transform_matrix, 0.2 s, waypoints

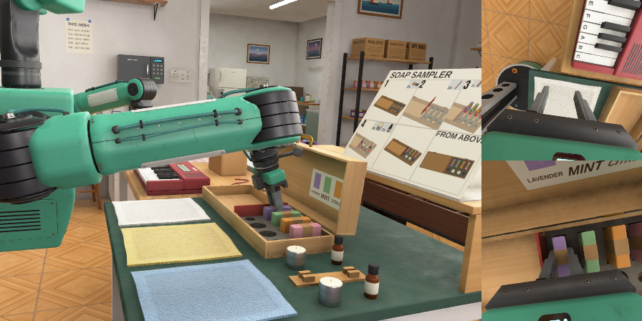R 661 43 50, 30 0 -95, -1 -100 0, 23. L 346 393 145, 0 0 -100, 100 -1 0, 51. Base. Camera 153 -957 379, 36 92 -17, 93 -36 5
right matrix: 0.953 -0.005 0.303 0.661 -0.005 -1.000 -0.002 0.043 0.303 0.000 -0.953 0.050; gripper: 0.023
left matrix: 0.014 1.000 0.004 0.346 1.000 -0.014 -0.002 0.393 -0.002 0.004 -1.000 0.145; gripper: 0.051
base: 0.000 0.000 0.000

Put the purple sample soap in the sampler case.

right matrix: 0.953 -0.006 0.302 0.661 -0.007 -1.000 0.003 0.043 0.302 -0.005 -0.953 0.049; gripper: 0.033
left matrix: 0.014 1.000 0.006 0.346 1.000 -0.014 -0.003 0.393 -0.003 0.006 -1.000 0.145
